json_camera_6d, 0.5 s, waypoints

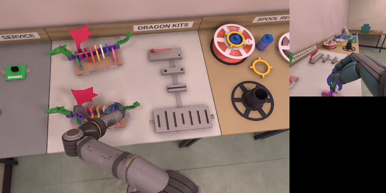R -107 35 811, -6 -41 91, 100 -8 3, 2, tips 13 31 104, 18 46 105, 4 46 106. Base. Camera 981, 3 -35 -93
{"arm": {"position": [-0.107, 0.035, 0.811], "rotation": [-0.059, -0.910, -0.411, 0.996, -0.080, 0.035], "gripper": 0.002, "thumb": [0.013, 0.031, 0.104], "index": [0.018, 0.046, 0.105], "middle": [0.004, 0.046, 0.106]}, "base": [0.000, 0.000, 0.000]}

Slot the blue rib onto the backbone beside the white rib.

{"arm": {"position": [-0.138, 0.042, 0.870], "rotation": [-0.059, -0.909, -0.411, 0.996, -0.080, 0.034], "gripper": 0.000, "thumb": [0.015, 0.047, 0.098], "index": [0.017, 0.036, 0.101], "middle": [0.004, 0.039, 0.102]}, "base": [0.000, 0.000, 0.000]}
